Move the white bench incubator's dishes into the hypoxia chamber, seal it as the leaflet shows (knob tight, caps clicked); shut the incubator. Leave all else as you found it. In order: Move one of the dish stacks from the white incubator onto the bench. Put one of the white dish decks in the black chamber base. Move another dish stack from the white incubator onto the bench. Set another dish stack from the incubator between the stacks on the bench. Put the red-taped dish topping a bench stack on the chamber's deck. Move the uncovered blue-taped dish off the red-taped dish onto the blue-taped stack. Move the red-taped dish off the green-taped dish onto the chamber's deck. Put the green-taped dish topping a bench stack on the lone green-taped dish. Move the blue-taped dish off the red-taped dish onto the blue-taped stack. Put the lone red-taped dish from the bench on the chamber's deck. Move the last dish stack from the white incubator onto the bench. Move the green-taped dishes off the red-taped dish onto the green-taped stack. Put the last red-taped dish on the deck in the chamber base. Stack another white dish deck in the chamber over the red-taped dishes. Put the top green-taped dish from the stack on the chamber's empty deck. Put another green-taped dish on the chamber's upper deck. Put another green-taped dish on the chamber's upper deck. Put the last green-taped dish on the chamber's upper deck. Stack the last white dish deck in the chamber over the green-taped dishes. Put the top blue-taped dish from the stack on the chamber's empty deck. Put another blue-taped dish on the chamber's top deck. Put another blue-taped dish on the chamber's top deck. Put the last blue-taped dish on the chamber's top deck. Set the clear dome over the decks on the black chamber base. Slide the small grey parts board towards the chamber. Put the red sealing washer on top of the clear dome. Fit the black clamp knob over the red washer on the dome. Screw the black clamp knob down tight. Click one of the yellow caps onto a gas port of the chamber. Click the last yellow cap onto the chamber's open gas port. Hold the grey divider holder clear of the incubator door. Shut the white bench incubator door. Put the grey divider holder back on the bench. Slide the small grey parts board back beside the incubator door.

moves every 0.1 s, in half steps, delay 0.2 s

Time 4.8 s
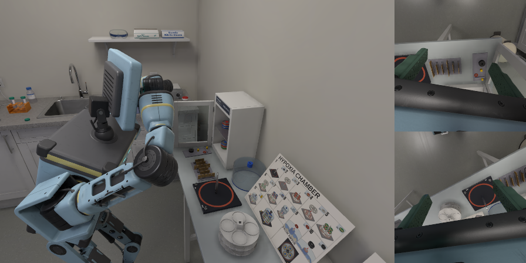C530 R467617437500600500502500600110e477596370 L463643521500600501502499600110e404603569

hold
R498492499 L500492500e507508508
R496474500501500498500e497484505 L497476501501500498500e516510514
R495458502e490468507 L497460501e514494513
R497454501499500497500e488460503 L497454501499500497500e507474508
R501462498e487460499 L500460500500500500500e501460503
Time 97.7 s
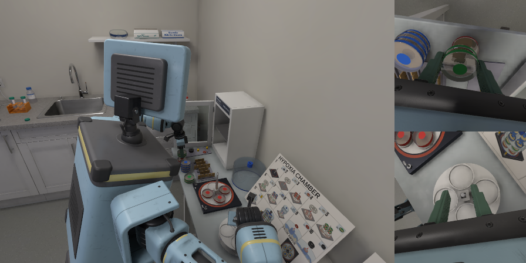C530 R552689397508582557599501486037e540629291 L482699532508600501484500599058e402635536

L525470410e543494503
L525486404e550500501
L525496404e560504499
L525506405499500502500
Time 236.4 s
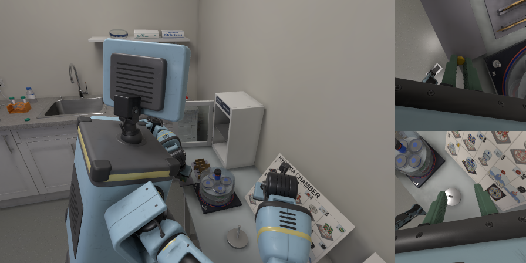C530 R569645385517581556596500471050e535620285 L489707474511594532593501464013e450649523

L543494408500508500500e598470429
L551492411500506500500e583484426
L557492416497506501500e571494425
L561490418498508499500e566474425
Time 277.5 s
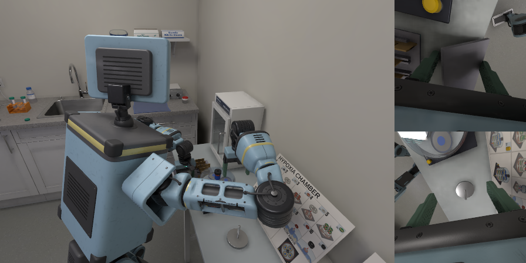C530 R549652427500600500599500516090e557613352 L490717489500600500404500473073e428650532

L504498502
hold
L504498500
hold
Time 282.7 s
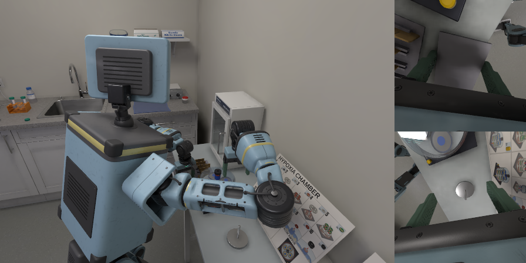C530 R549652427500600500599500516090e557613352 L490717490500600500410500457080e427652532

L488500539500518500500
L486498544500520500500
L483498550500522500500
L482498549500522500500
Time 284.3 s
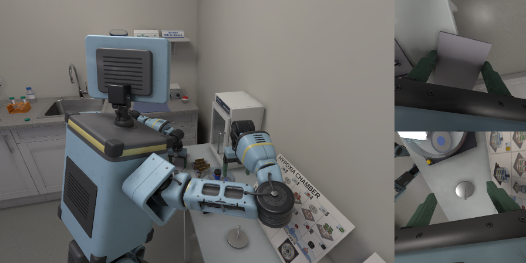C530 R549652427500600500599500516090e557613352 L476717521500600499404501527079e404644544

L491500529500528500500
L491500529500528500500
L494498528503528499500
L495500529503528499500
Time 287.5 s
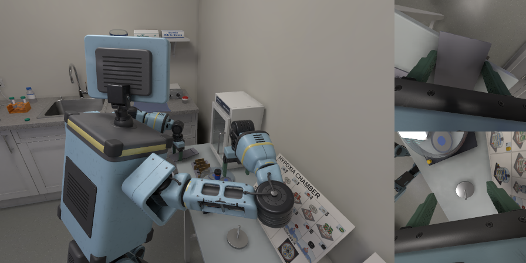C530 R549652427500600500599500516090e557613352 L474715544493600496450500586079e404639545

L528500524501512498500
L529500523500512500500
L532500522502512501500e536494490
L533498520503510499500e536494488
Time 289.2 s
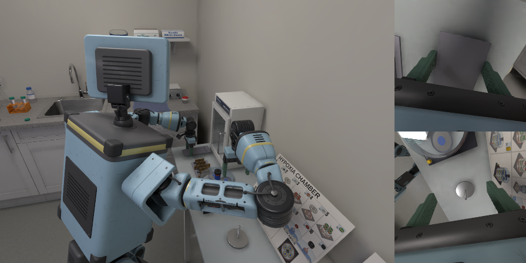C530 R549652427500600500599500516090e557613352 L492714556493600498470500595079e424640537

L500506500
L500506500
L502506501
L502508501
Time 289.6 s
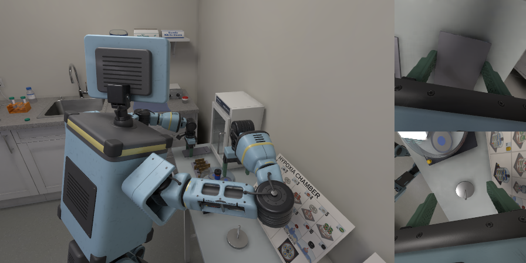C530 R549652427500600500599500516090e557613352 L492716556493600498470500595079e424641537

L500500500
hold
hold
hold
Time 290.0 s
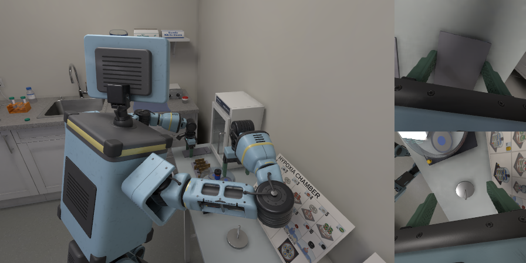C530 R549652427500600500599500516090e557613352 L492716556493600498470500595079e424641537

hold
hold
L500500500500500500513
hold
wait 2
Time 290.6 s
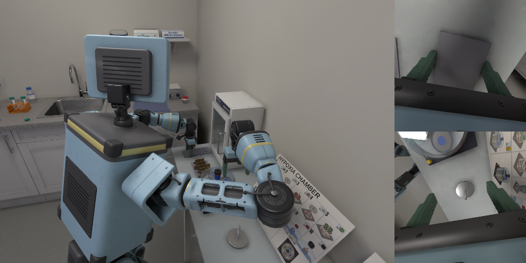C530 R549652427500600500599500516090e557613352 L492716556493600498470500595092e424641537

hold
L500488500
L500470500
L498452499
L492444498
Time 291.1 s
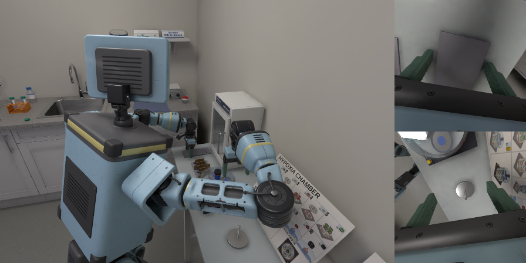C530 R549652427500600500599500516090e557613352 L492712556493600498470500595092e423640537

L482436496
L465432490
L457434489e449460525
L457438489
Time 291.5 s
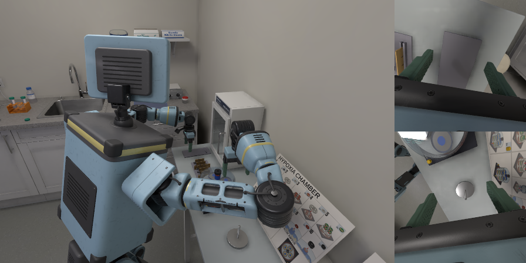C530 R549652427500600500599500516090e557613352 L488700554494600498470500595092e417633541

L466452488499502502500
L475468493
L486480496
hold
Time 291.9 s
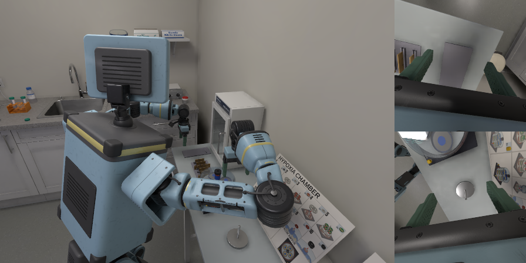C530 R549652427500600500599500516090e557613352 L480690552493600499471499596092e408627545

L498500499
hold
hold
hold
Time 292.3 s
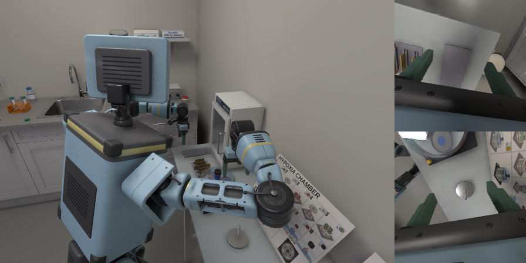C530 R549652427500600500599500516090e557613352 L480688552493600498471500596092e408627545

hold
hold
hold
hold
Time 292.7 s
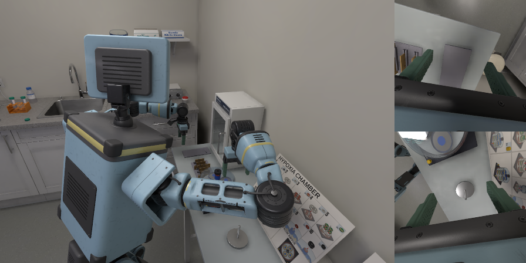C530 R549652427500600500599500516090e557613352 L480688552493600498471500596092e408627545

hold
hold
hold
hold
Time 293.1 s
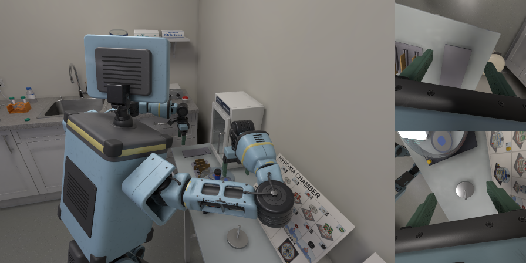C530 R549652427500600500599500516090e557613352 L480688552493600498471500596092e408627545

done
